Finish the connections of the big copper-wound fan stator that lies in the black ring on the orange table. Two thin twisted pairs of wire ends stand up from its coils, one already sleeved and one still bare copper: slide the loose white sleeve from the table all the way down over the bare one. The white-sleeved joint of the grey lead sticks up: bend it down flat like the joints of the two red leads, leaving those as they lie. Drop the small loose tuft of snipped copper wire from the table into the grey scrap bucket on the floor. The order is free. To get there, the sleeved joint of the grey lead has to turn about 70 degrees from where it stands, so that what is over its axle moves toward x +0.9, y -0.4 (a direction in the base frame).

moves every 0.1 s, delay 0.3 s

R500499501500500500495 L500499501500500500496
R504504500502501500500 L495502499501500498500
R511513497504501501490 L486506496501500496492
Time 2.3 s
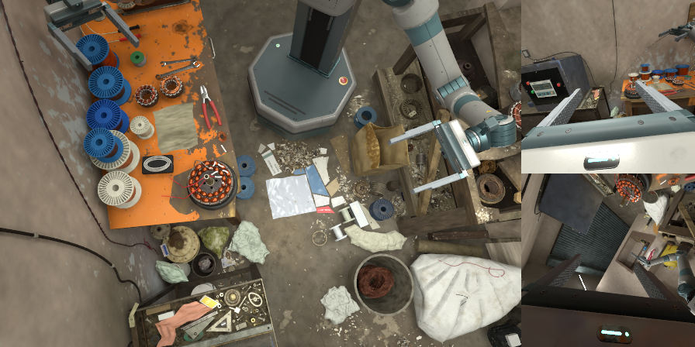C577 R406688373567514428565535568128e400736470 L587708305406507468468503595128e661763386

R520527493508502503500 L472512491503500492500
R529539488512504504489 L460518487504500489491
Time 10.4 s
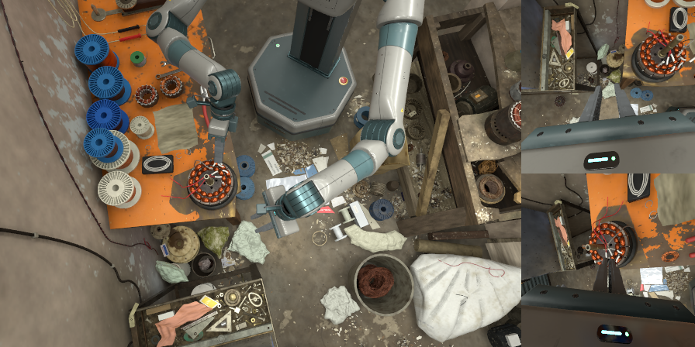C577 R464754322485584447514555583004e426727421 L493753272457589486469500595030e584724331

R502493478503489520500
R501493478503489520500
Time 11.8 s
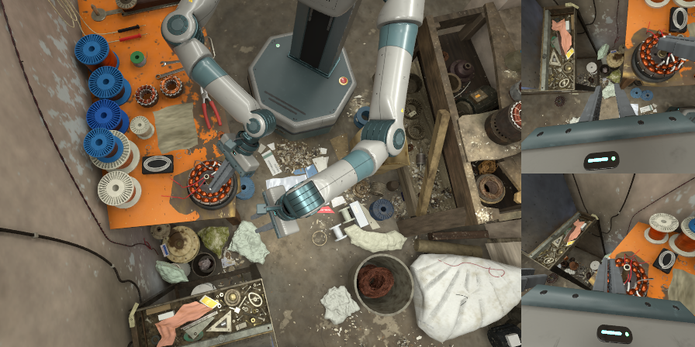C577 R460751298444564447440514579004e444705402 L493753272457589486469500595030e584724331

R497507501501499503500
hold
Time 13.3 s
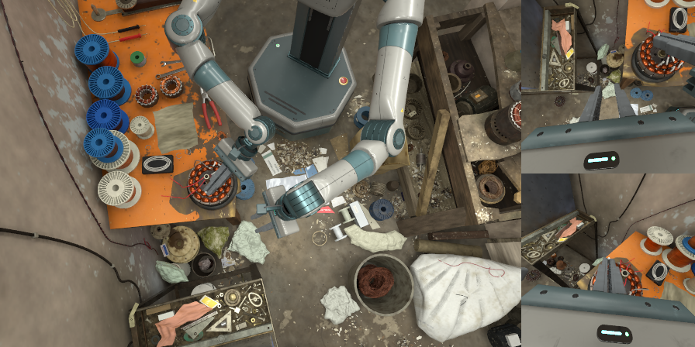C577 R456755297439560448435500576004e446702400 L493753272457589486469500595030e584724331

R500500502
R500501502
R500502502
R499502501
hold
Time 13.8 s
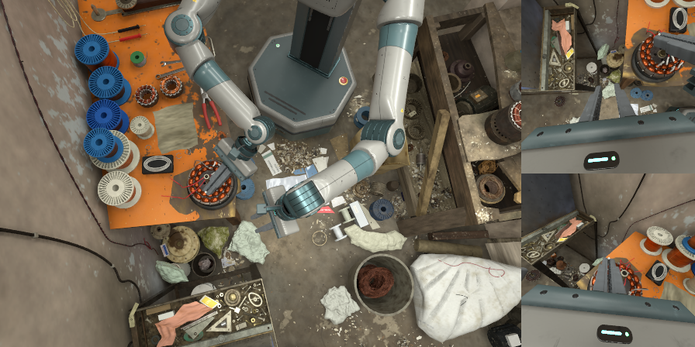C577 R456755297439560448435500576004e446702400 L493753272457589486469500595030e584724331

R500500501
hold
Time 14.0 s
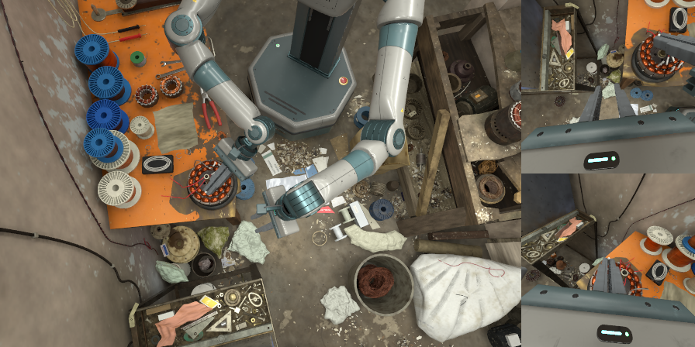C577 R456755297439560448435500576004e446703400 L493753272457589486469500595030e584724331

hold
hold
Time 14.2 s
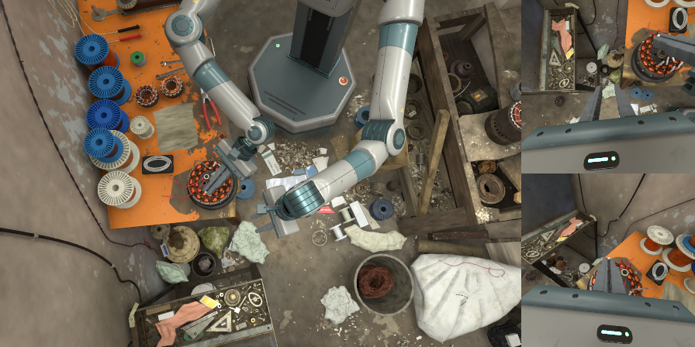C577 R456756297439560448435500576004e446703400 L493753272457589486469500595030e584724331

R500500501
R500501501
R500502501
R500502501
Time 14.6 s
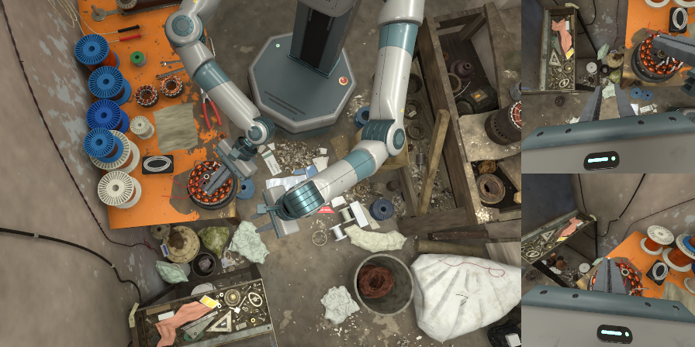C577 R456756297439560448435500576004e446703400 L493753272457589486469500595030e584724331

R500503501
R500504502
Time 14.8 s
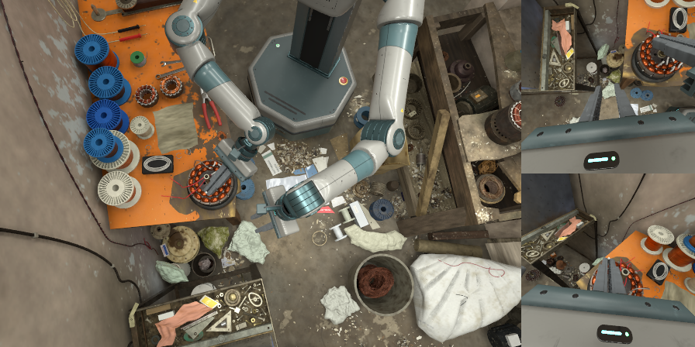C577 R456756297439560448435500576004e447703400 L493753272457589486469500595030e584724331

R500505502
R500507502
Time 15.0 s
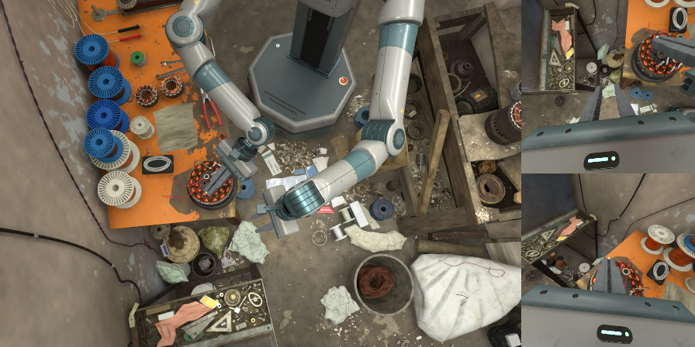C577 R456757297439560448435500576004e447703400 L493753272457589486469500595030e584724331

R500508502
R500508501e503501499
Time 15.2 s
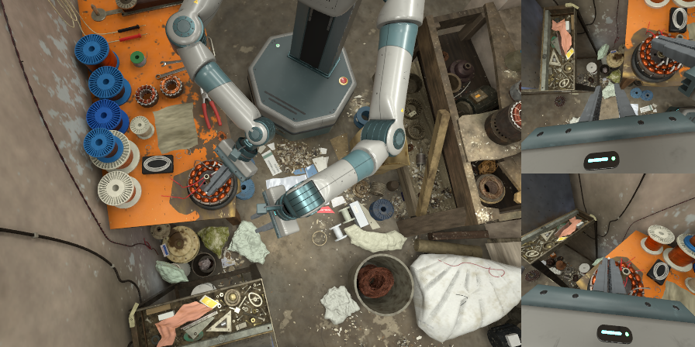C577 R456757297439559447435500576004e447704400 L493752272457589486469500595030e584724331

R500508501e502498499
Re502498499
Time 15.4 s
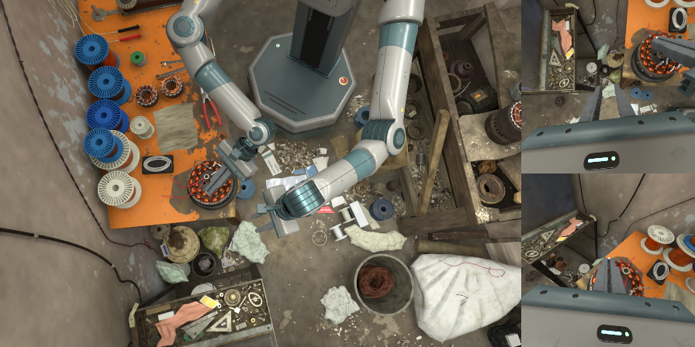C577 R456757297439558447435500576004e447704400 L493752272457589486469500595030e584724331

hold
hold
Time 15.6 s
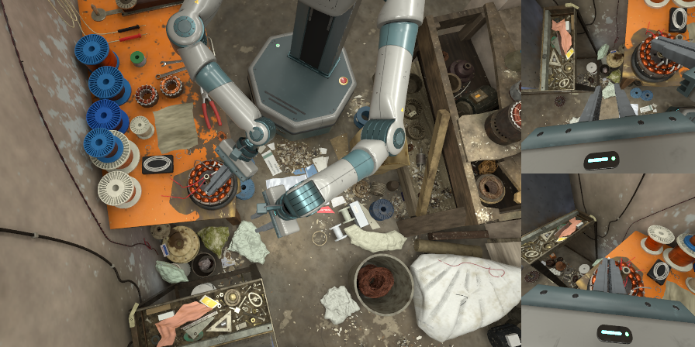C577 R456758297438558447435500576004e447704400 L493752272457589486469500595030e584724331

hold
R500506501
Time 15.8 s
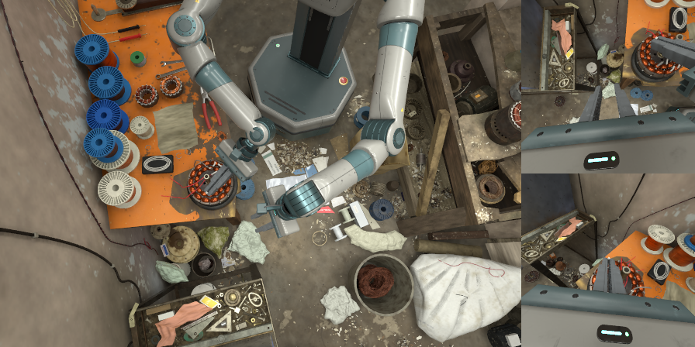C577 R456758297438558447435500576004e447703400 L493753272457589486469500595030e584724331

R500508501
R500509501
R500510501
R500510501
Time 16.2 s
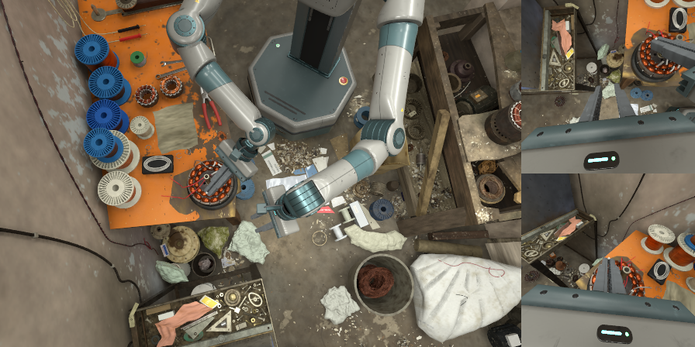C577 R456758297439559447435500576004e447703400 L493752272457589486469500595030e584724331

R500511502
R500511502
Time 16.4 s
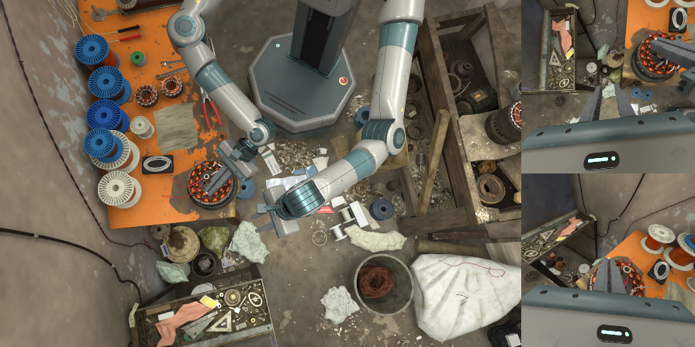C577 R456759297438558447435500576004e447703400 L493752272457589486469500595030e584724331

R500511502
R500511502
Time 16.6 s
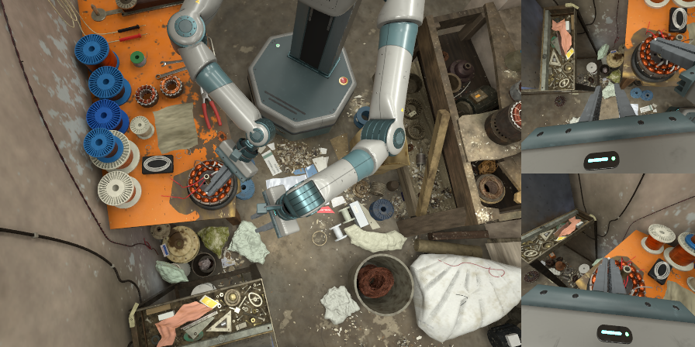C577 R456759297438558447435500576004e448703400 L493752272457589486469500595030e584724331

R500511502
R500511502
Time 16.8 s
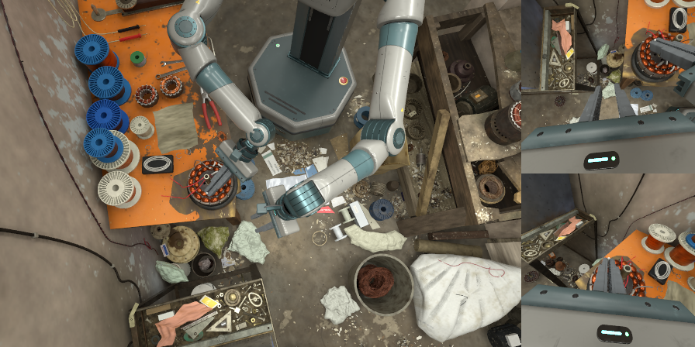C577 R456760297438558447435500576004e447704400 L493752272457589486469500595030e584724331

R500511502
R500511502
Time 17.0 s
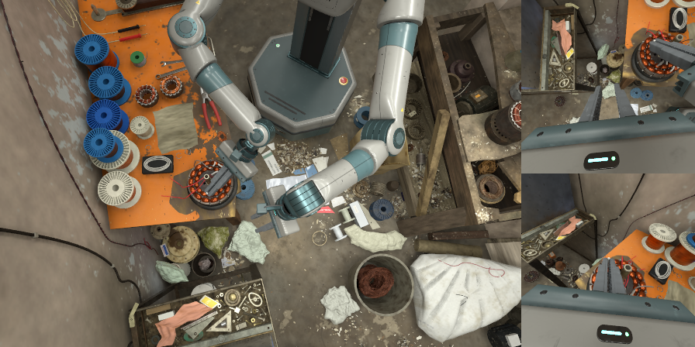C577 R456760297438558447435500576004e447704400 L493752272457589486469500595030e584724331

R500511502
R500511502
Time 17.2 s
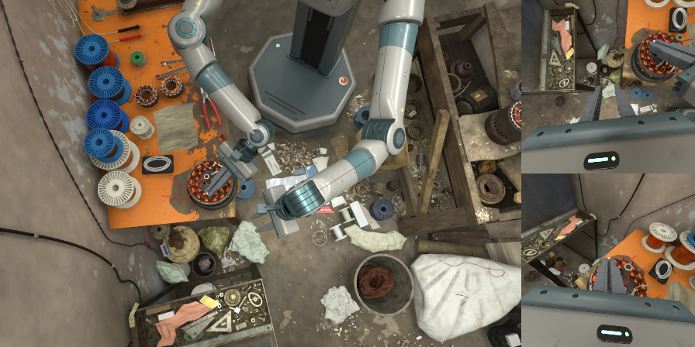C577 R456761297438558447435500576004e448705400 L493752272457589486469500595030e584724331

R500511502
R501511502
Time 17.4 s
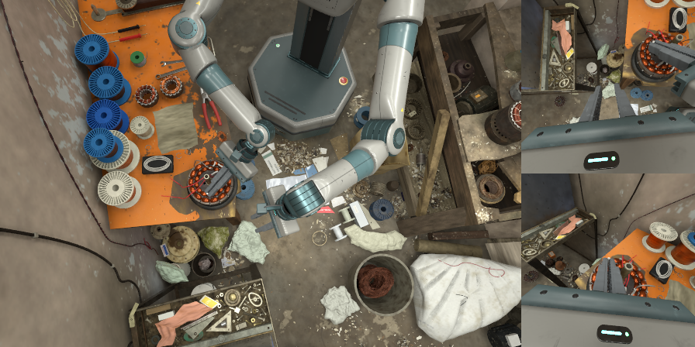C577 R456762297438558447435500576004e448705400 L493752272457589486469500595030e584724331

R501511502
R501511502
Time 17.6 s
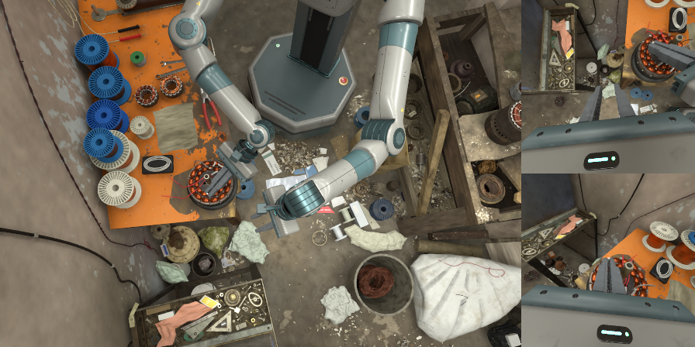C577 R456763297438558447435500576004e448705400 L493752272457589486469500595030e584724331

R500511502
R500511502
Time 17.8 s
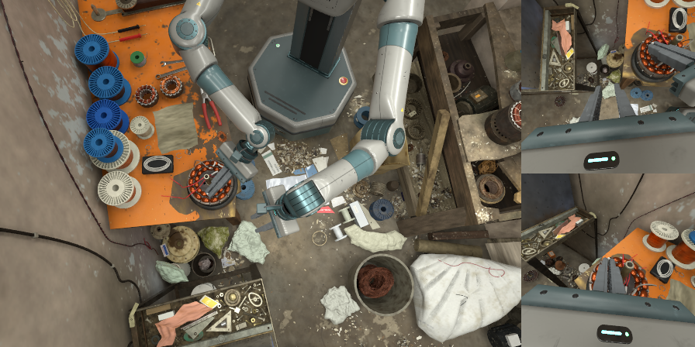C577 R456763297438558447435500576004e448706400 L493752272457589486469500595030e584724331

R500511502e503503499
Re503502499
